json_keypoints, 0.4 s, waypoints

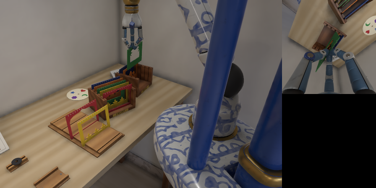R 550 94 1026, -4 -4 -100, 78 62 -5, 0, tips 0 -8 147, 8 5 146, -5 4 146. Base. Camera -406 488 1386, 78 -36 -51, -40 -91 4
{"arm": {"points": [554.6, 97.9, 1145.4, 541.9, 87.2, 1026.1, 557.8, 99.8, 1025.0], "thumb": [0.0, -8.5, 147.0], "index": [7.8, 4.6, 145.8], "middle": [-5.4, 4.3, 146.2]}, "base": [0.0, 0.0, 0.000]}

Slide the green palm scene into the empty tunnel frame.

{"arm": {"points": [552.9, 96.0, 1094.8, 540.6, 87.1, 975.3, 556.3, 99.4, 974.4], "thumb": [0.0, 1.9, 141.6], "index": [3.7, -2.3, 142.6], "middle": [-0.3, -5.5, 141.1]}, "base": [0.0, 0.1, 0.000]}
